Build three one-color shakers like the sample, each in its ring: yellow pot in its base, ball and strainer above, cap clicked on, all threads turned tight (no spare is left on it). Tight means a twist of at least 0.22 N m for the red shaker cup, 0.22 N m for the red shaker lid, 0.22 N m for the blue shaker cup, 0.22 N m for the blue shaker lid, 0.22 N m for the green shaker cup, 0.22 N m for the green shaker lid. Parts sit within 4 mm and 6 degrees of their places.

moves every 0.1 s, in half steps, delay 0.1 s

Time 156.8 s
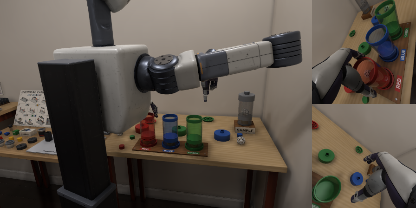C518 R560578512501600504523496597096t515488623i524606624m507607625r490541566l478540560e593517413 L483605518500600500413500451096t515510624i524397625m506397626r490460566l478461559e389554548

hold
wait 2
Lt500492501i500504500m500504500
hold
Lt500493501i500504500m500504500
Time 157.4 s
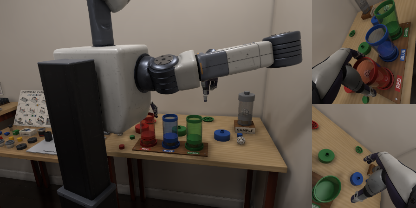C518 R560578511501600504523496597096t515488623i524606624m507607625r490541566l478540560e593517413 L483605518500600500413500451091t515505624i524400626m506399625r490460566l478461559e389554548

Lt500495500i500504500m500505500
Li500505500
Lt500497500i500505500m500505500
Lt500496500i500504500m501505500
Lt500496500i500505500m501505500
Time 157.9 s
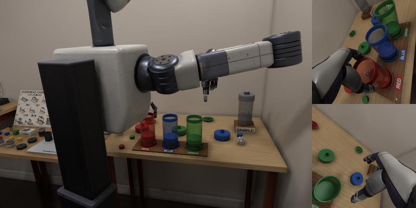C518 R560578511501600504523496597096t515488623i524606624m507607625r490541566l478540560e593517413 L483605518500600500413500451078t515499625i524406625m506405625r490460566l478461559e389554548

Lt500501500i499500500m500505500
Lt500493501i499503501m500503500
Lt501479500i499509501m500508499r500500498l501499498
Lt502466497i499516500m500514498r500500497
Lt502465496i499517500m500516498r500500497l501500497
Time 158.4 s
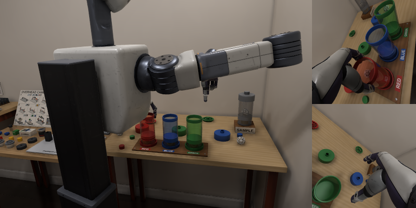C518 R560578511501600504523496597096t515488623i524606624m507607625r490541566l478540560e593517413 L483605518500600500413500451073t515497625i523409626m506409625r490460565l479460558e389554548

L500508500t502465496r500500497l500500498
L500514500500506500500i499518500m500517498r500500497l500500498
L500516500499542503500r500500497l500500498
L500516500499580503500r500500497l501499498
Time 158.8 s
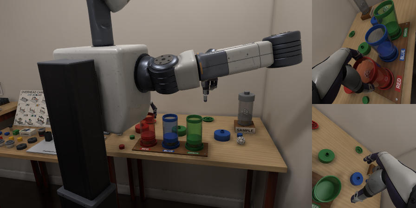C518 R560577511501600504523496597096t515488623i524606624m507607625r490541566l478540560e593517413 L483606518501600501411501455072t515496625i524409626m506409625r490460561l479460556e389554548

L500514500499594503500e470438505
L500514500498590501500m500516498r500499497l500499498e491432510
L500514500498584501500
L500514500498578501500
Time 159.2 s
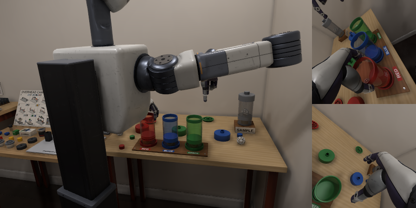C518 R560577511501600504523496597096t515488623i524606624m507607625r490541566l478540560e593517413 L483606518500600501401500514072t514496625i524409626m506409625r490459558l479459553e384543549

L502514499498578501500r500499499l500499498
L502514499499578503500e538510510
L502514499499588503500e541548506
L501514497498602501500i499517500r499498499e564556506
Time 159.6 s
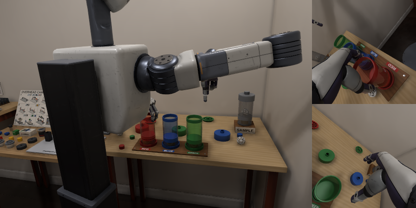C518 R560578511501600504523496597096t515488623i524606624m507607625r490541566l478540560e593517413 L484606518500600501422499563072t515497625i524409626m506410625r490458556l478458551e388537551

L500512496498614501500
L502512495499618503500
L502512495499620503500e613510505
L500512494501622502500e617500500
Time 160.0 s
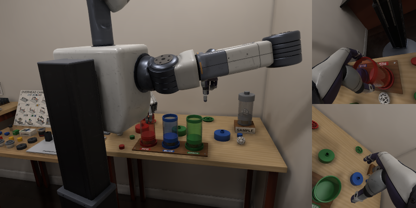C518 R560578512501600504523496597096t515488623i524606624m507607625r490541566l478540560e593517413 L484606518500600500488500599072t516497625i524410626m506410625r490457556l478458551e403545553

L500512494500620500500e609490494
L498512494501622502500e607484488
L497512497501622502500e596484484
L499512496501622502500e589468482
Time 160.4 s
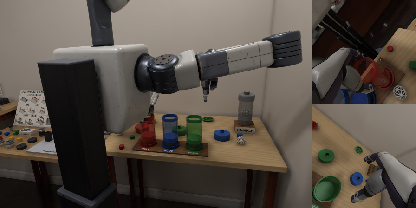C518 R560578511501600504523496597096t515488623i524606624m507607625r490541566l478540560e593517413 L484606517501600501566499575072t516497625i524409626m506410625r490457556l478458551e424543552

L499512496499592503500e565466485
L497510499499546503500t499465496m500515499e535476491
hold
hold
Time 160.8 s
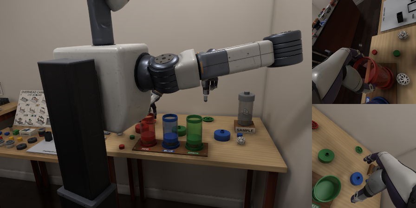C518 R560578511501600504523496597096t515488623i524606624m507607625r490541566l478540560e593517413 L484606517500600500594500534072t517497625i524409626m506410625r490457556l478458551e437536550

L497510499500502500500
hold
L499510496
hold
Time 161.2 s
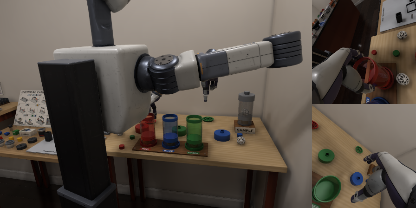C518 R560577511501600504523496597096t515488623i524606624m507607625r490541566l478540560e593517413 L484606517500600500594500533072t516497625i524409626m506410625r490457556l478458551e437536550

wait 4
L497506499t499482499i499508500m500508499
L497500499t499500500i500501500m500501500
Lt500502500i500498500m500498500
L499500498t500503500i500496500m500496500
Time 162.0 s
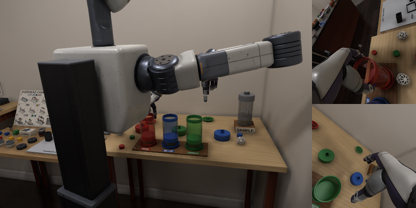C518 R560578511501600504523496597096t515488623i524606624m507607625r490541566l478540560e593517413 L484606517500600500594500533074t516498624i524409626m506410625r490457556l478458551e437536550

Lt500508500i500489500m500488500r500501502l500501501
Lt500511499i500492500m500488500r501504503l501503503
Lt500508499i500494499m500492500r500501505l500501504
L500500500500492500500t500502500m500498500r500501503l500501503
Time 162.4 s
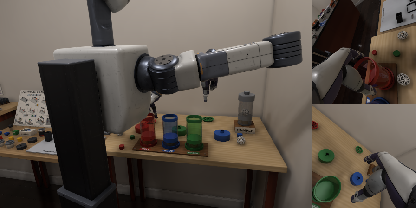C518 R560577511501600504523496597096t515488623i524606624m507607625r490541566l478540560e593517413 L484606517500600500594500533094t516507624i524398626m506399625r490459557l478459552e437536550

L501500502500454500500t499499500r500499505l501501506
L503500501500412500500e450510514
L501502502500386500500r500499503
L501500502500382500500r500500502
